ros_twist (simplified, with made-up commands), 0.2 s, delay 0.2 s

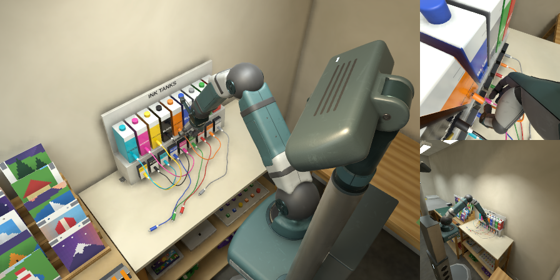R 638 -118 147, 46 50 -74, -8 -80 -59, 6, tips 18 32 106, 18 63 108, 6 43 74. Base. Camera -110 531 1197, 46 -50 -74, -73 -68 1

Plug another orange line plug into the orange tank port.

twist: {linear: {x: 0.000, y: 0.000, z: 0.000}, angular: {x: 0.00, y: 0.00, z: 0.00}}
gripper: {position: 0.000}
thumb: {thumb_x: 0.000, thumb_y: 0.005, thumb_z: 0.000}
index: {index_x: -0.001, index_y: -0.019, index_z: 0.001}
middle: {middle_x: 0.000, middle_y: 0.000, middle_z: 0.000}
cmd_vel: {linear: {x: 0.000, y: 0.000}, angular: {z: 0.00}}
